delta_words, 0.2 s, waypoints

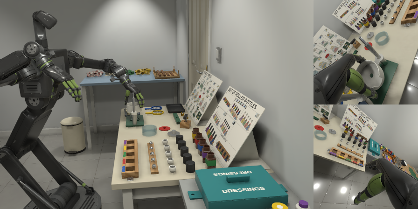R -387 285 1138, -1 100 1, 98 1 -18, 96, tips 15 -12 123, 21 106 124, 4 106 125, -13 107 122, -28 104 102. L -160 482 1691, -2 100 2, -88 -3 48, 96, tips 16 10 124, 23 -104 125, 6 -103 126, -10 -43 56, -22 -42 51. Base. Camera 597, -1 28 96, 100 3 0

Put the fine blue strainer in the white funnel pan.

R right 0t500500500 L right 1 up 31t500500500i500501501m500500500r500500501l501500501 B500500500
